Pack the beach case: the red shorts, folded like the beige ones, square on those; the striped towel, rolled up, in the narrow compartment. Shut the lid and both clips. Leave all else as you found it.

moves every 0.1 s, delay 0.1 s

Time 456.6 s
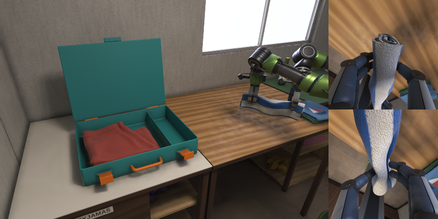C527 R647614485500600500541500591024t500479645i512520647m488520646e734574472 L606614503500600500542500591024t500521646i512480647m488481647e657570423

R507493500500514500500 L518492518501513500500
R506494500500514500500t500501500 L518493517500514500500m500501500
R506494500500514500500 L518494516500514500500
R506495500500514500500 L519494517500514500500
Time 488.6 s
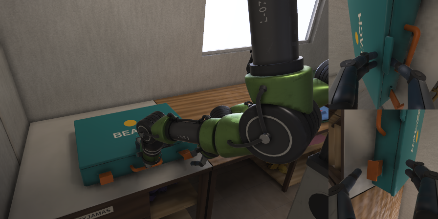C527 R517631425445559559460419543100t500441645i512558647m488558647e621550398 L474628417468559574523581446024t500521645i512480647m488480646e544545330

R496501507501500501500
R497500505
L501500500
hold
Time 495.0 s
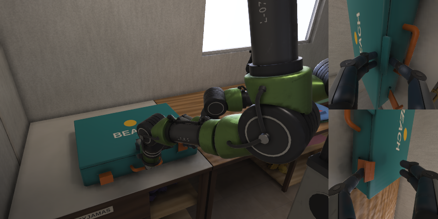C527 R512620436444558559460419543076t500452645i512545646m488545646e618550399 L474629417468559575523581446026t500522645i512479647m488479647e544545331

R499500503
Rt500504500
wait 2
Rt500505500 L501503500
R498500504
R498500505
R498499506t500505501 L500504500
R498499506t500506501
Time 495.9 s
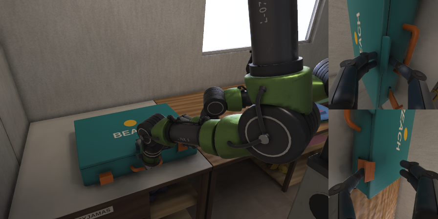C527 R512620436444559559460419543076t500452645i512545646m488545646e618550399 L474629417468558575523581446026t500522645i512479647m488479647e544545331

R497499507
Rt500508501 Li500505499
R498500506502500501500
Li500506499m500507498
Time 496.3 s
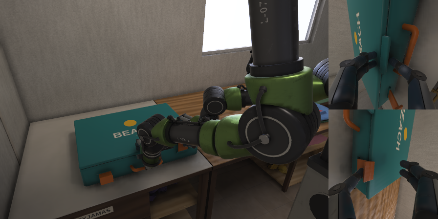C527 R512620437444559558460419544077t500451646i512545646m488545646e618549399 L474629417468558575523581446027t500522645i512478647m488478647e544545331

Rt500510500
hold
Rt500505500i500499500m500499500 Lt500501500i500505499m500506498
R498500504t500505500i500496500m500496500 L501502500
R500500501t500506500i500495500m500495500 L501499500t500502500i500504498m500505498
R502501496 L500497499498500499500
R503502493 L500494498498500499500t500503500i500501499m500502499
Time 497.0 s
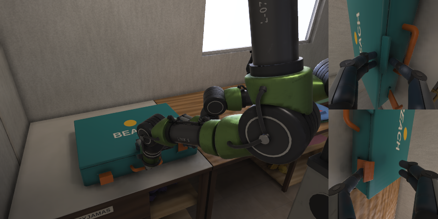C527 R512620437444559559461419544074t500451645i512542646m488542646e618550399 L475629417468559575523581446027t500523646i512479647m488479646e544545331

R504502490t500504500i500502500m500502500 L499493496498501499500i500499500m500500499
R505502488t500502500i500499500m500499500 L498493494498502499500t500503500i500495500m500496500
R505502487500500499500t500503500i500501500m500501500 L495495492497504499500t500503500i500493501m500493501
R503502488t500504500i500499500m500499500 L493496490497505499500t500503500i500494501m500493502
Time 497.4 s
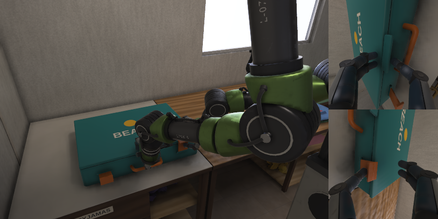C527 R513621434444558559461418543068t500456645i512541646m488541646e620550399 L474627416470561573524579444030t500526646i512479646m488480645e545545331

R500502490499500499500t500505500i500496500m500496500 L491497489497505499500t500504500i500494501m500493501
R499502492t500503500i500498500m500498500 L491498489497505499500i500495500m500495500
R498502494499499500500t500505500i500496500m500496500 L492499491t500504500i500495500m500495500
R498501496499499499500t500501500i500499500m500499500 L493500492498503500500t500503500m500496500
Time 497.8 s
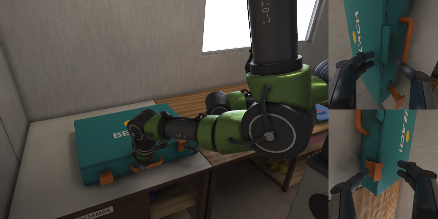C527 R513621430445559559460419543061t500460645i512539647m488539647e620550399 L471626412475564573521577440042t500530646i512471647m488472647e546545334

R497501496 L494500493498502500500t500504500i500496500m500496500
R497501496499499499500t500501500 L493499493498503500500t500504500i500496500m500496500
R496502496t500505500i500497500m500497500 L492499492t500504500i500495500m500495500
R494501496499499500500t500502500i500498500m500498500 L492499492499502499500t500504500
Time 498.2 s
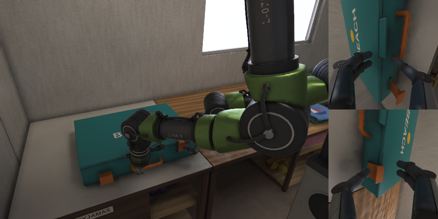C527 R512622429445560558459420543059t500462645i512537647m488538647e618550399 L469626410478566572519575437050t500534646i512467646m488467646e545546336

R493501495499499500500t500505500i500495500m500495500 L492500492499502499500t500504500i500496500m500496500
R493501495t500500501i500499500m500499500 L492500492498503500500t500504500i500496500m500496500
R494502495500498499500t500504500i500497500m500497500 L492500492498503500500t500504500i500496500m500496500
R494501495t500501500i500499500m500499500 L492499491t500504500i500496500m500496500
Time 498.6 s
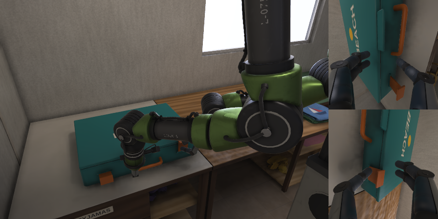C527 R510623427444561557458420544051t500466645i512534647m488534647e616549399 L466626407481567572518574436060t500539646i512462646m488462646e544546339

R493501496499499499500t500500499 L492499491499502500500t500504500i500496500m500496500
R492501496t500501500 L493500491499502500500t500504500i500496500m500496500
R491501496499499500500t500504500i500497500m500497500 L492501490500502500500t500504500i500496500m500495500
R489501495t500502500 L492501488501502500500t500504500i500496500
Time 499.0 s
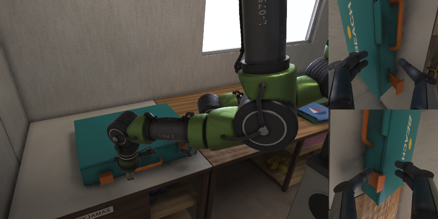C527 R507623426444562555457421544049t500467645i512533647m488533647e613549399 L463626404483568571516573434069t500544646i512458647m488458646e543547341

R487500495500499499500t500504499i500496499m500496499 L491502487501502500500t500504500i500496500m500496500
R486500496t500510497i500491498m500491498 L492503487501502500500t500504500i500496500m500496500
R487501496499499499500t500502500i500499500m500499500 L492504488501502501500t500504500i500495500m500496500
R487500497t500505500i500496500m500496500 L492505488501502501500t500504500m500496500
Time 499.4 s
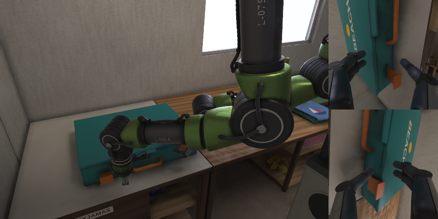C527 R503624424444562555456422544038t500473644i512528646m488528646e608548399 L459627400485567572515574434078t500548646i512453647m488453647e542548344

R489500498t500496502i500501501m500501501 L491504490501502501500t500504500i500496500m500496500
R491501499t500498501i500499501m500499501 L491504491t500504500i500496500m500496500
R493503501499499500500 L488503492502501500500t500504500i500496500m500496500
R493504503499499499500t500501500i500498500m500498500 L485504492503500500500t500504500i500496500m500496500
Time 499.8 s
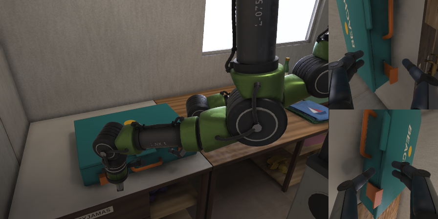C527 R498624424444563554455422544036t500473645i512527646m488527646e603548399 L456629396486566574512575435088t500553646i512448647m488448647e540548346

R494504504499499499500t500504499i500497499m500497499 L483504493503500501500t500504500i500496500m500496500
R495506504t500502500i500497500m500497500 L483503494503500501500t500504500i500496500m500495500
R496507503500499500500t500505499i500496499m500496499 L485502498503500501500t500503500i500496500
R497509502500499500500t500500501i500499500m500499500 L487501503504500501500t500503500i500497500m500497500
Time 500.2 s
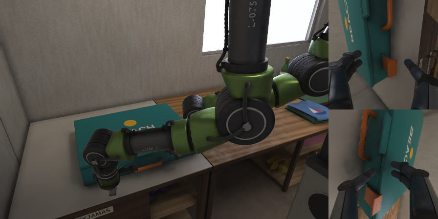C527 R496626425444564553454423544032t500476645i512524646m488524646e600547399 L450631394486563576512577438097t500558646i512444647m488444647e535549349

R499508501 L490501508504500501500i500498500
R500507500t500499501 L492500510
R500504499 L495500510
R501503499 L496499508501500500500
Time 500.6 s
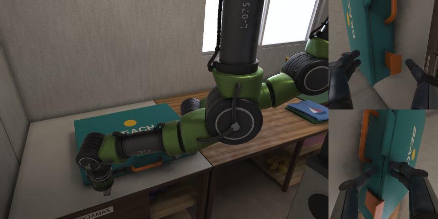C527 R494629426444564552453423544030t500476646i512523646m488523646e597546400 L446631396486560579511580441102t500561646i512441647m488441647e530549350

hold
Ri500498501m500498501
hold
hold
Ri500497500m500497500
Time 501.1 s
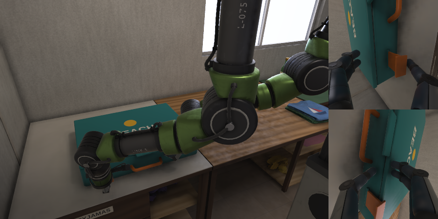C527 R494629425443564552454423543032t500476646i512525647m488525647e597546400 L444631398486559579511581442103t500561646i512441647m488441647e528549350

R501502500499500499500m500496500
Ri500496499m500496499 L501499501
L500498502
Rm500495499 L499497503t500497500i500503500m500503500
Ri500496499 L498495504501500501500t500498500i500502500m500502500
R501503500m500495499 L499494504t500494501i500505501m500505501
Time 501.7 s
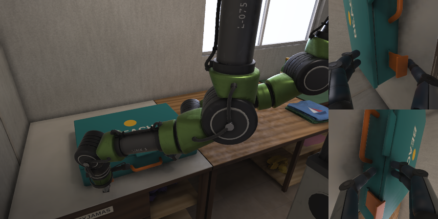C527 R494629425443564552453423544031t500476646i512524647m488525647e597546400 L444631399486559579511581442102t500560646i512441647m488441647e528549350

Ri500495499 L499492503502500501500t500488501i500509501m500509501
L500492502t500481501i500514501m500514501
Rm500494499 L500492500t500487500i500509500m500510500
L501493499t500508499i500495499m500495499
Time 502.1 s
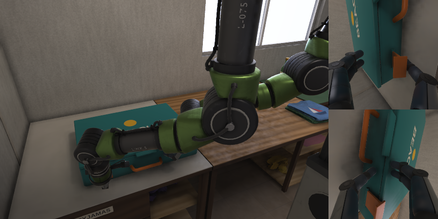C527 R494629425443564552454423544031t500476646i512524647m488524647e597546400 L444629400485558580510582443081t500548647i512451648m488451648e529549350

Ri500495499 L501493498t500512498i500493499m500493499
R501504500 L501493499t500509499
Ri500494499m500494499 L500493500t500501499i500499499m500499499
Rm500493499 L500493500
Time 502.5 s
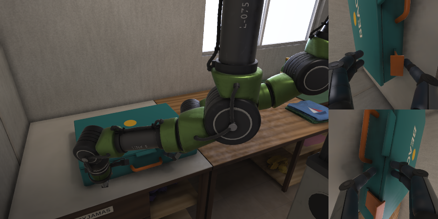C527 R494629425443564552454423544031t500476646i512524647m488524647e597546400 L444626399485558580510582443089t500554646i512448647m488448647e530549350

L499493501t500497500i500502500m500502500
L499493502t500495500i500504500m500504500
L498492503t500490500i500508500m500508500
R501505500m500493499 L498492504t500484500i500512500m500512500
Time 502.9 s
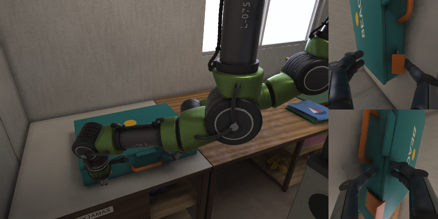C527 R494629425443564552454423544031t500476646i512524647m488524647e597546400 L444624400485558580510582443084t500551645i512450647m488450646e530549349

L498493504t500501500i500501500m500500501
Ri500494500 L498493505i500497500m500496500
Rm500492499 L498494505t500506500i500497500m500497500
R501506500i500493500 L498496505t500502500i500498500m500498500
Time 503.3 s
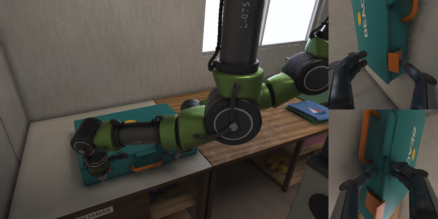C527 R494629425443563552454423544031t500476646i512524647m488524647e597546400 L443621401485557580510582443076t500547646i512454647m488454647e530549349

Ri500493499 L499498504
L499499502
hold
Rm500491498
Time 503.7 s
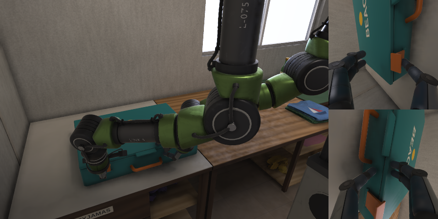C527 R494629425443563553454422543031t500476646i512524647m488524647e597546400 L442620402485557580510582443078t500548646i512454647m488453647e529549349

Ri500492498
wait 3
Rm500491498
Ri500492498 L499500501
hold
hold
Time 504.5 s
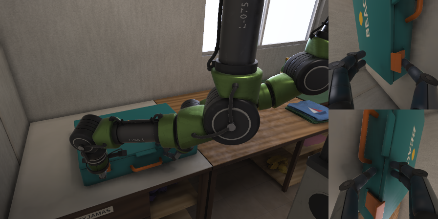C527 R494629425443563553454422543030t500476646i512523647m488523647e597546400 L442620402485557580510582444078t500548646i512454647m488453647e529549349

L500500500
Rm500491498
hold
Ri500492498 Lt500498500i500502500m500501500
L500499501t500494500i500505500m500504500
L499498502t500489500i500509500m500508500
Rm500490498 L499498503t500484498i500512499m500511499
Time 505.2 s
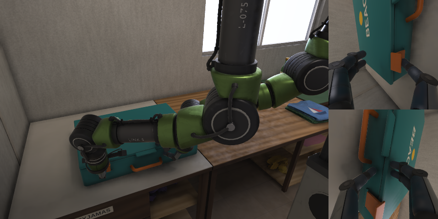C527 R494629426443563553454422543030t500476646i512523647m488523646e597546400 L442620403485557580510582444075t500547646i512455647m488454647e529549349

L499498503t500503500i500497500m500499500
Lt500507500m500495500
Lt500508500
hold
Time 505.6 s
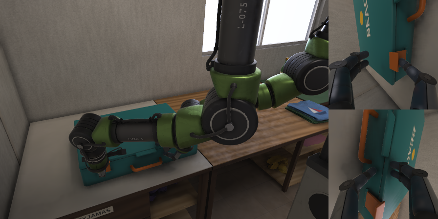C527 R494629426443563553454422543030t500476646i512523647m488523646e597546400 L441620404485557581510582444069t500544645i512458647m488458647e529549349

Lt500501500
Lt500499500
L500500500
L499500501
L499500502t500499500
L499500503
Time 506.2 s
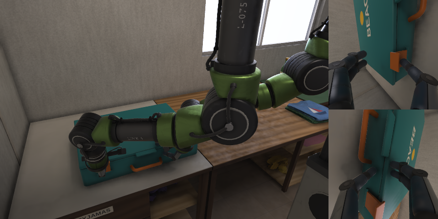C527 R494629426443563553454422543030t500476646i512523647m488523646e596546400 L441620404485557581510582444074t500547645i512455647m488455647e528549349

hold
hold
hold
Ri500491498m500490499 L499500502
L499500503
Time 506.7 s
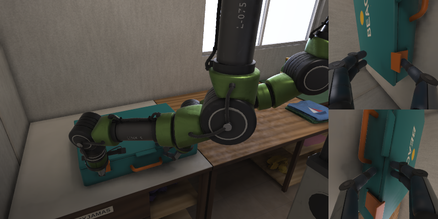C527 R494629426443563553454422543030t500476646i512523647m488523646e596546400 L441620404485557580510582443074t500546645i512455647m488455647e528550350

L498500503
L498500503
hold
R502506500m500489498
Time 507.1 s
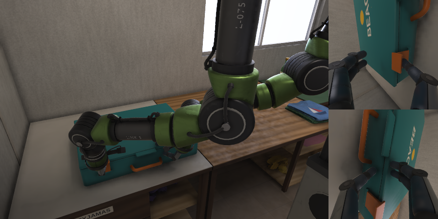C527 R494629425443563553454422543030t500476646i512523647m488523647e596546400 L441620405485558580511582443075t500547645i512455647m488455647e527550350

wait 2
L499500502t500498501
L498500504
Rm500489497 L498500505
L498500505
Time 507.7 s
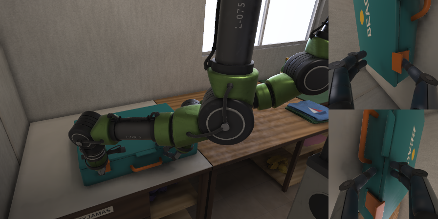C527 R494629425443563553454422543030t500476646i512523647m488523647e596546400 L441620406485558580511581443075t500547646i512455647m488455647e527550350

Ri500492498 L498500505t500497500
L498500505501500500500
Lt500496500
hold
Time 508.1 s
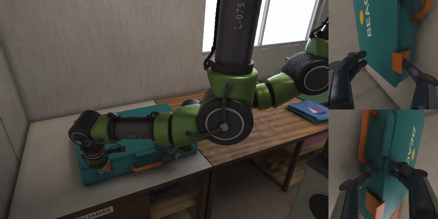C527 R494629425443563553454422543030t500476646i512523646m488523647e596546400 L441620406485559580511581443076t500548645i512455647m488455647e527550350

L498500504t500495501
hold
L498500505t500494501
L497500506
L497500507t500494500
Rm500489497 L497499508t500493500
L496499508
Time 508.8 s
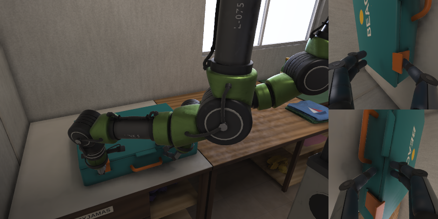C527 R494629425443563553454422543030t500476646i512523646m488523647e596546400 L440620406486559579512581442075t500548645i512455647m488455647e526550350

L496499509
Lt500491501
hold
Rm500489496 Lt500490501
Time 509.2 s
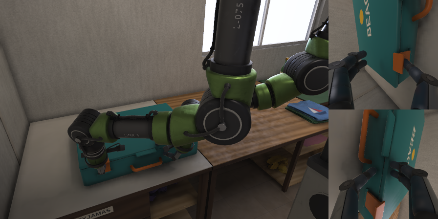C527 R494629425443563553454422543030t500476646i512523646m488523647e596546400 L440619406486560579512580442077t500549645i512455647m488455647e526550350

Lt500489501
Lt500488501
Lt500487501
L496500509
L495500510t500486501
L495500511
L495499511t500488500
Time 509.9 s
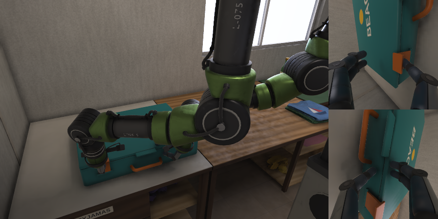C527 R494629425443563553454422543030t500476646i512523646m488523646e596546400 L440620407486560579512580441076t500548645i512455647m488455647e525550350

Rm500489498 Lt500487500
L495500511
Lt500485501
hold
Lt500484501
Rm500489497
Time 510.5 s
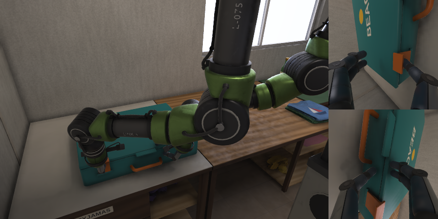C527 R494629425443563553454422543030t500476646i512523647m488523647e596546400 L440620407486560578513580441076t500549645i512455647m488455647e525550350

L496500509
L497500506t500483500
L499501503
L500500501t500483500
L501500499
Rt500499500i500493499 L501499498
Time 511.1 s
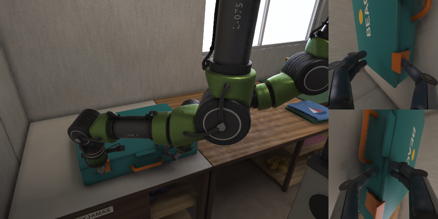C527 R494629425443563553454422543029t500476646i512523646m488523646e596546400 L440620406486560579512580442073t500545646i512455647m488455647e526550350

R503503500i500494499m500490498 L501498498
R504499500t500498500i500495499m500492498 L501498498t500488499i500501500m500502500
R505494500i500496499 L502499496t500490499
R507490499t500497499i500498499m500495498 L504500493t500494499i500504500m500504500
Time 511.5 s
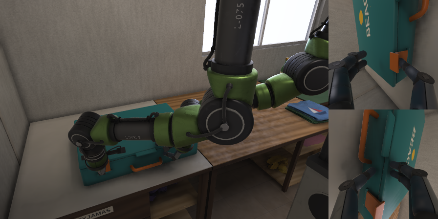C527 R494629425443564552454423544030t500475646i512522646m488522646e597546400 L441620405486558580511581443067t500539646i512455647m488455647e527550350

R509488497500501500500t500498500i500501500m500498499 L507500490500500501500t500499499
R510488494501501501500t500498500i500506501m500506501 L510501488499500500500t500497499i500504500m500504500
R512491494502502502500t500498500i500508501m500510502 L512502489498500500500t500502500i500503500
R512494496t500498500m500510502 L511503492498501500500t500501500i500504500m500504500
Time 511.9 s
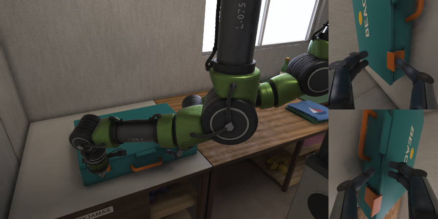C527 R496625425444564552453423544030t500473646i512522646m488519645e601547399 L442621402485558580511581443060t500536645i512459647m488459647e530549349

R514497499t500497500i500506500m500508501 L511504497498502500500t500499500i500502500m500502500
R516498502t500497500m500505500 L512504500498502500500t500491499i500504500m500504500
R519498503501501501500t500496500i500504500m500505500 L514503503t500498500i500501500m500501500
R521498504t500496500i500504500m500504500 L516502504498501500500t500493499i500508499m500508499
